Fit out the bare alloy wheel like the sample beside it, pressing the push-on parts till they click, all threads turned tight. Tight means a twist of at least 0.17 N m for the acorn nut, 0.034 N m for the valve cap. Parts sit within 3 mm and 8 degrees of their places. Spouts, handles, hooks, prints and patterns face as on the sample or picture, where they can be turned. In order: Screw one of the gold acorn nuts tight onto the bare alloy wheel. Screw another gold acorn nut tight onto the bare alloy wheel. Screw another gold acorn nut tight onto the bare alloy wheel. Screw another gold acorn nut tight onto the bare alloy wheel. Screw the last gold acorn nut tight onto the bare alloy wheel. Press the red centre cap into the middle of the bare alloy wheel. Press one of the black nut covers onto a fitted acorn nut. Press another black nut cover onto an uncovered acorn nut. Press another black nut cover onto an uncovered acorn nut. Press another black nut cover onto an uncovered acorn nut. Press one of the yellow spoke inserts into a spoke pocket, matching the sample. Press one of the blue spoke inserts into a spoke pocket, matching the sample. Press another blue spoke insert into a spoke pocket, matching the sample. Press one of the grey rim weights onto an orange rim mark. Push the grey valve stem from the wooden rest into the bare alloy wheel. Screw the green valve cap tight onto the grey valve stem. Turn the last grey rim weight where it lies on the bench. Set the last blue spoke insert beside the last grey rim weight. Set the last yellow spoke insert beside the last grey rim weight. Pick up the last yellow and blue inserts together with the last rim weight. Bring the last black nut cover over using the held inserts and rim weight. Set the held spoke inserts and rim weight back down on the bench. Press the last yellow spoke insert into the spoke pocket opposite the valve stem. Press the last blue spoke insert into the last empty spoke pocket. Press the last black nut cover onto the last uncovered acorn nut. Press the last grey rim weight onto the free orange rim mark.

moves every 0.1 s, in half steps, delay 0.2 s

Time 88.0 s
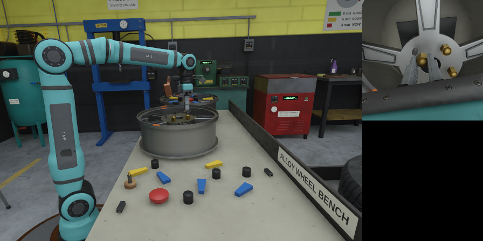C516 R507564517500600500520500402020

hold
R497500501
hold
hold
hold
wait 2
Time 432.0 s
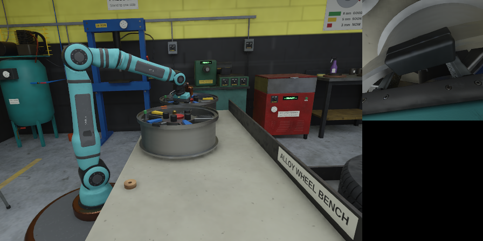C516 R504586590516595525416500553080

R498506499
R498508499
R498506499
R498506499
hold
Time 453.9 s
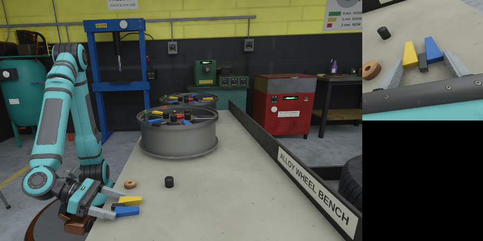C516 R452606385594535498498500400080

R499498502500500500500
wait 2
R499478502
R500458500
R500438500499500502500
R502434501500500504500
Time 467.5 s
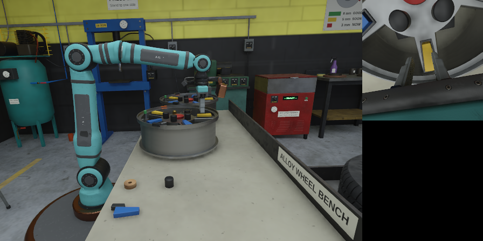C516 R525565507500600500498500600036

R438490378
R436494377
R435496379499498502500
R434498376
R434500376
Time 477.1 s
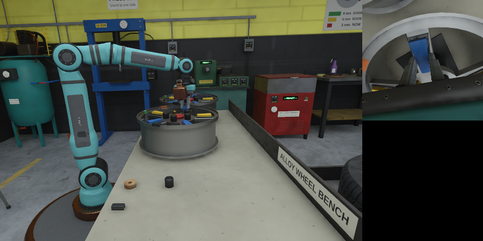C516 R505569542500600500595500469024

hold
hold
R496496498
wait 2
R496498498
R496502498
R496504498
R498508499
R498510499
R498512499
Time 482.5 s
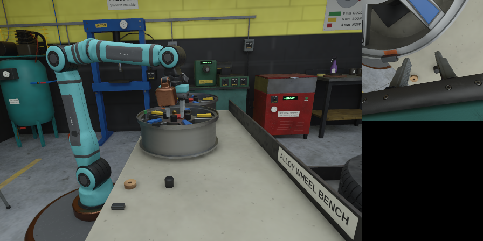C516 R494558459500600501595500469049

R484590396497502501500
R484596403
R484598405
R485598408
R485592412
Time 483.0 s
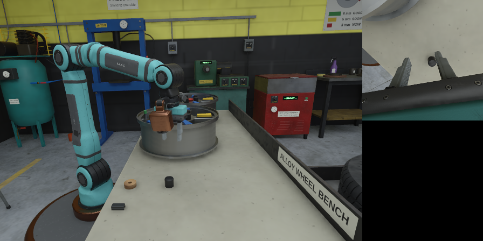C516 R491576434500600501595501469049

R487582422
R490568435498500499500
R492550454
R494534468
R495516482
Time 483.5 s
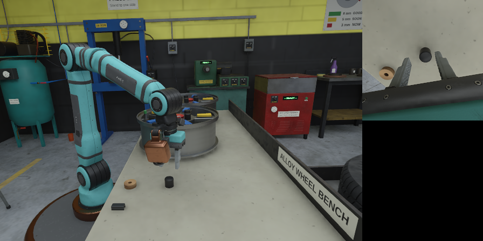C516 R488594417500600501595500468049

hold
R497500496
hold
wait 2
R499512502
R500528500
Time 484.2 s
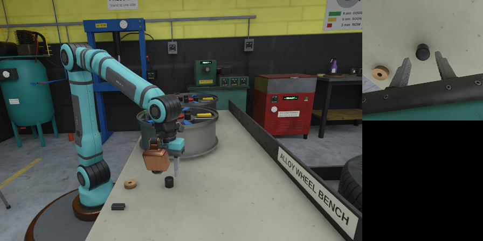C516 R488598414500600500595500468049

R498540499
R498540499
R497532501
R497520501
hold
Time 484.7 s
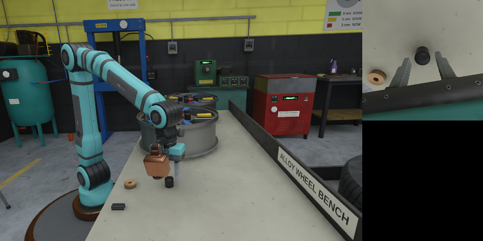C516 R488603414500600500595500468049

R498502499
hold
R498500499500500500460
R498498499500500500460
R497498501500500500460
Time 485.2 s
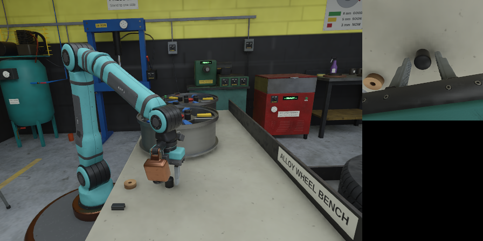C516 R488606414500600500595500468049

R497498501500500500469
hold
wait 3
R499480506
R499460515
R499432533
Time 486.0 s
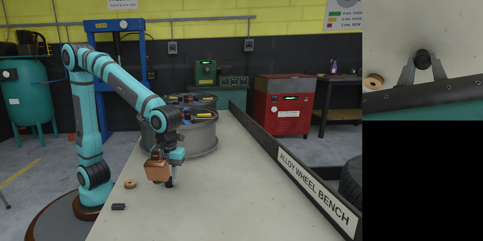C516 R488606414500600500595500468030

R499412551
R500398567
R500392576
R499390578
R499388580
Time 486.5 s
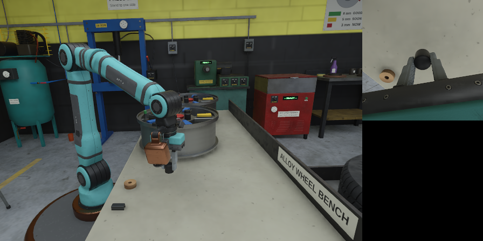C516 R488593421500600500595500468030

R499390582
R500392585
R500404594
R500416603
R500436616
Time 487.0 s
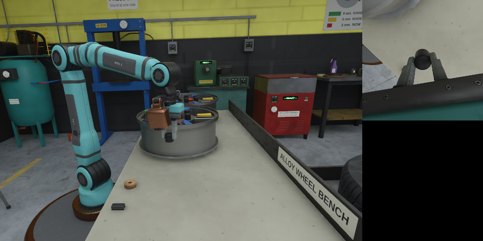C516 R488570438500600499595500468030

R500454625
R500474631
R501486634
R501494634503498499500
R502498635
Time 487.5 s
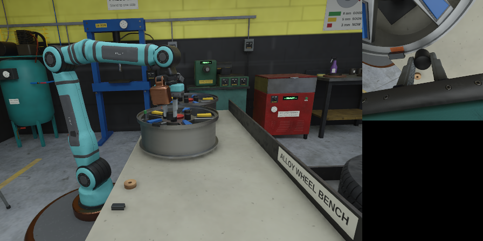C516 R489557462500600499595500468030

R501500637
R501500637
R501502637
R502504635
R501508632
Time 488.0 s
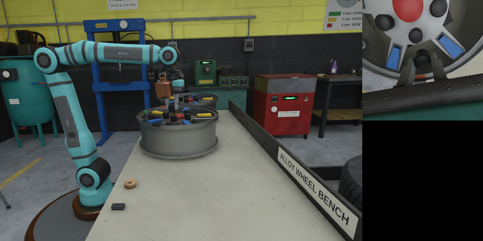C516 R490557491500600499595500469030

R502510626
R501518610
R500522589
R499528560
R498526535
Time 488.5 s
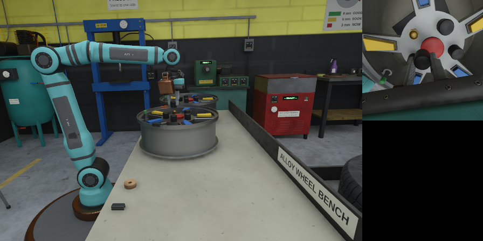C516 R490558518500600499595500469030

R499518515
hold
hold
hold
hold
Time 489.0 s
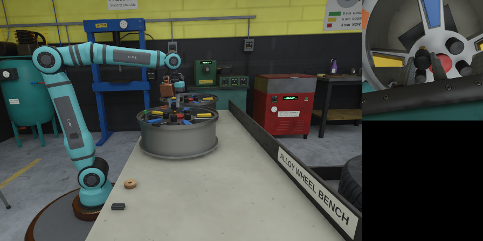C516 R490563526500600500595500469030

R498502499
R499504497
R499508497
R498510499
R498510499
R498510499
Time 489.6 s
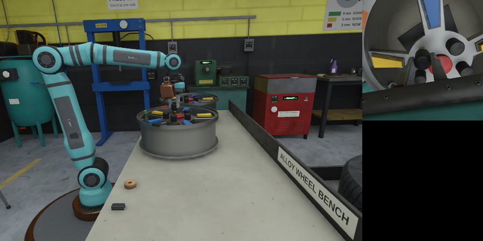C516 R490564526500600500595500469030

R498510499
R498510499
R498510499
R498510499
R498510499
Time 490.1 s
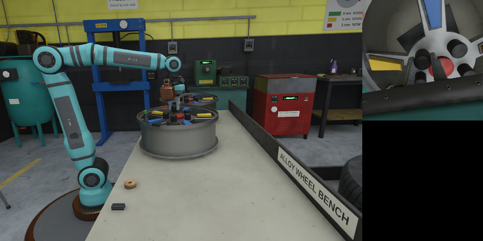C516 R490566526500600500595500469030

R498510499
R498512499
R498512499
R498512499
R498510499
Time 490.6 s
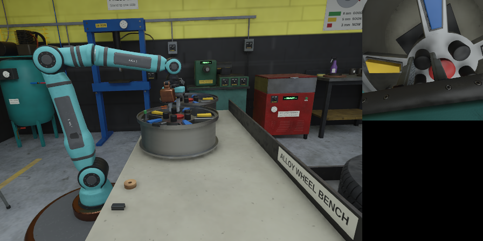C516 R490569526500600500595500469030

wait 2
R498508499
R498514499
R498520499
R498524499
R498526499
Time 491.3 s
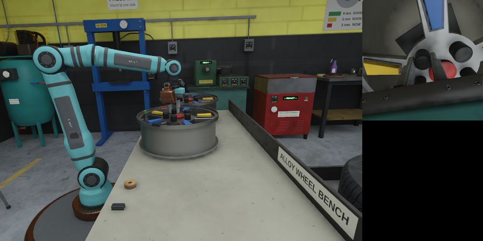C516 R490571526500600500595500469030

hold
hold
R498512499
R498502499
R498496499
R498494499
hold
hold
R498498499
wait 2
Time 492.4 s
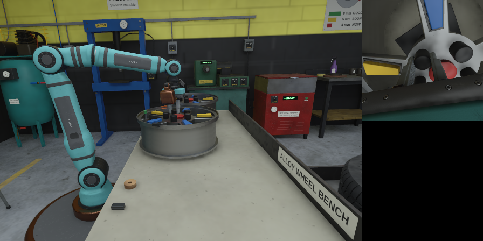C516 R490571526500600500595500469030

hold
R498498499500500500510
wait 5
R496476496
R495454488
R487436462500496500500
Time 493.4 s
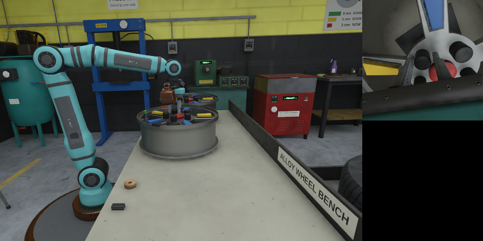C516 R490571526500600500595500469040

R479432434500492500500
R471442401500482500500
R465456382498472499494
R463474372498460499500
R461484367498452499500
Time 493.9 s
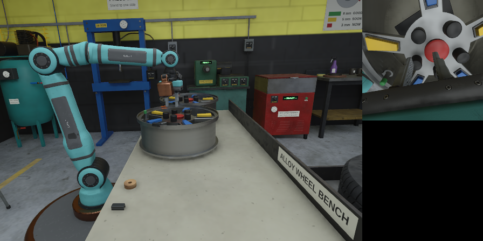C516 R488560517500600501596500473040

R459492366500444500500
R460496364498442499500
R460498364497440501500
R460500364497442501500
R460504364497442501500
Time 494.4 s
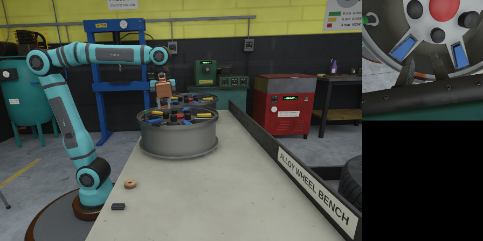C516 R479556487500600501599499511034

R460508364498442499500
R460518364498440499500
R461528367498440499500
R462540370497440501500
R465550373497440501500
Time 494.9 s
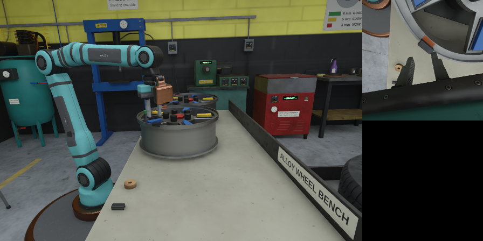C516 R472558459500600501586499551034

R465560378497440501500
R466566380498442499500
R466570380498442499500
R466570380498442499500
R466570380497442501500
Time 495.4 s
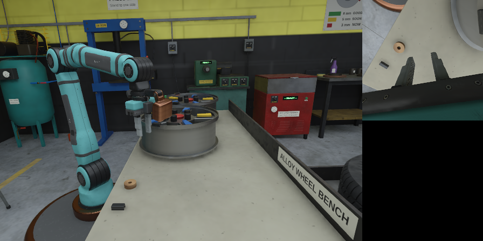C516 R465568436500600501560499580034

R465570382499444502500
R465570382499448502500
R465570382500456500500
R466568385498464499500
R467566390498474499500
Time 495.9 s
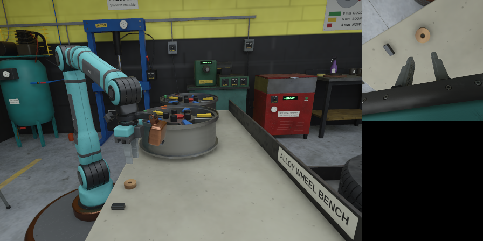C516 R458582412500600501524499597034

R471558405497482501500
R476548419
R483534440
R487522458
R493512479
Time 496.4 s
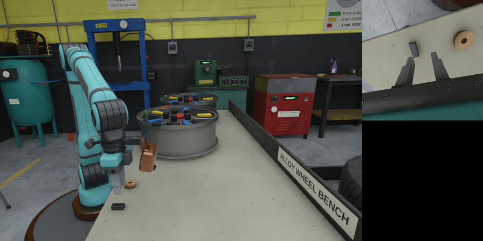C516 R452596389500600500505500600034

hold
R496500498500498500500
hold
hold
hold
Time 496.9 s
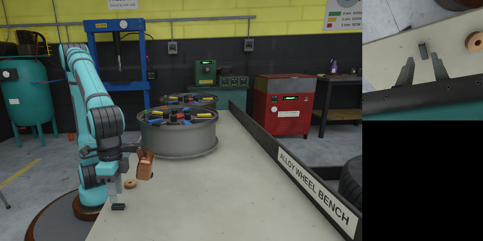C516 R451599385500600500505500600034

R501514503
R500530504
R500544504
R499546502
R499536502
R499526502
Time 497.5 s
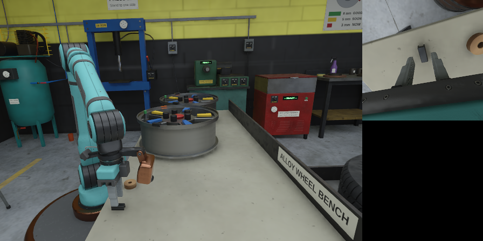C516 R451603385500600500504500600034

R500512500
hold
hold
R497500501500500500466
hold
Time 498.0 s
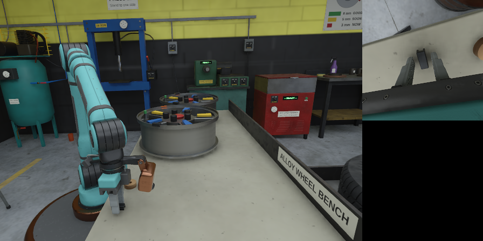C516 R451608385500600500504500600034

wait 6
R499498502
hold
hold
R499480506
R502458514
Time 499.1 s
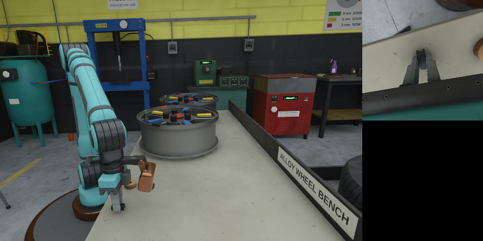C516 R451608385500600500504500600015

R505434540
R508422569500498500500
R512422597500496500500
R515426614500494500500
R515430623501492498500
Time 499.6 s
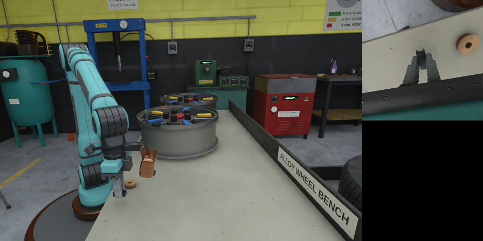C516 R452600390500600500504500600015

R514432625501490498500
R513434627501488498500
R514434625502486501500
R516434626502486501500
R516434626503486499500
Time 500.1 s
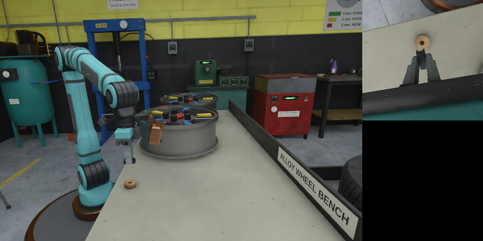C516 R455584418500600499497501600015

R516434626503488499500
R514432625503488499500
R514432625501488498500
R516434626501486498500
R515438628503486499500
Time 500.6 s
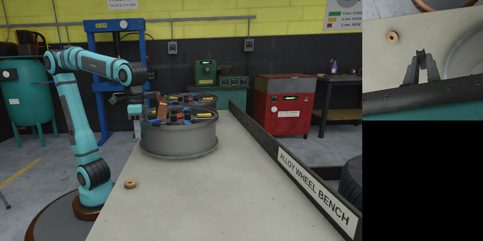C516 R458572441500600499488500599015

R516444631502486501500
R518454631502486501500
R518464636503486499500
R518476639503488499500
R518484639503488499500
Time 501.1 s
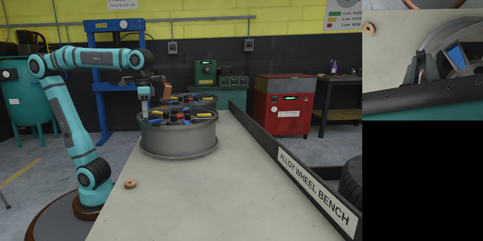C516 R462559471500600499478501597015

R519492641503488499500
R519496641503486499500
R519498641503486499500
R519500641502486501500
R519500641504488502500
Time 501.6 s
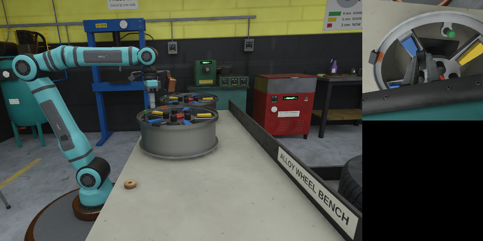C516 R466556500500600499469501595015

R519502641504488502500
R519504641503490499500
R518510640503492499500
R518518639503494499500
R518524631502496501500
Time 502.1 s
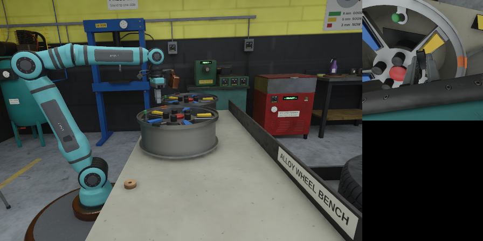C516 R470557530500600499460501592015

R515530614502496501500
R514534594
R508532564
R505530540
hold
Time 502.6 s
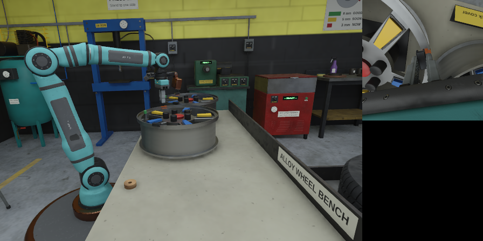C516 R473562554500600499458501591015

R499508506
hold
hold
hold
hold
R499498497
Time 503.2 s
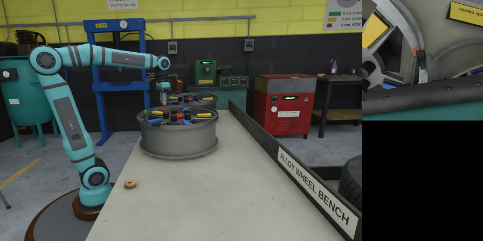C516 R474566558500600500458500591015

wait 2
R499498497
R499502497
R499504497
R498508499
R498508499
R498508499
R498508499
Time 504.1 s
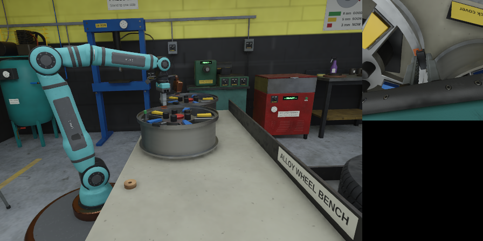C516 R474567557500600500458500591015

R498508499
R498506499
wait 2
R499508497
R499516497
R498522499
R500526500
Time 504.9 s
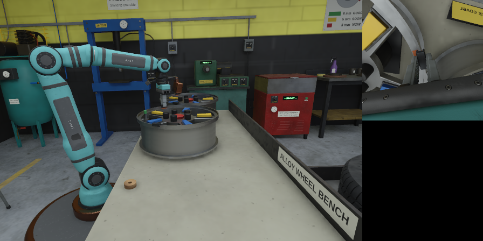C516 R474569558500600500458500591015

R500526500
hold
hold
R498514499
R498502499
R498498499
R498494499
hold
hold
hold
R498498499
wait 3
R498498499500500500510
hold
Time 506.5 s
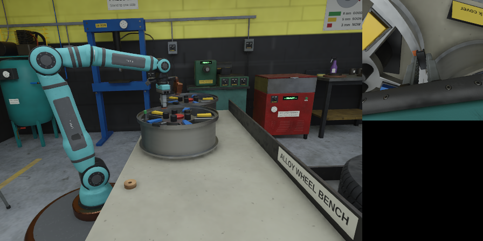C516 R474569558500600500458500591015

hold
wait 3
R499478497
R499456497
R499426497
R498406499
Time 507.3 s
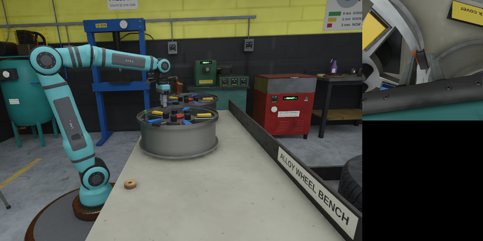C516 R474569558500600500458500591025

R498392499
R498390499500500500540
R498400499500500500540
R498416499500500500540
R498436499
